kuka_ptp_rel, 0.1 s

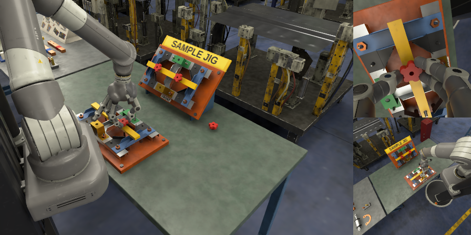R joints -100 37 -60 128 34 60 169, 302 306 117, -13 0 -99, -99 1 13, 29, tips 0 -29 176, 30 12 179, 0 24 178, -30 105 172. Torso joints 837. Base. Camera 105 -615 812, 35 72 -60, 90 -43 1

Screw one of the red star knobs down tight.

GRIP(32.9)
SET_thumb({thumb_x 0.0, thumb_y -1.7, thumb_z -0.3})
SET_index({index_x 0.0, index_y 1.6, index_z -0.2})
SET_middle({middle_x 0.0, middle_y 1.6, middle_z -0.3})
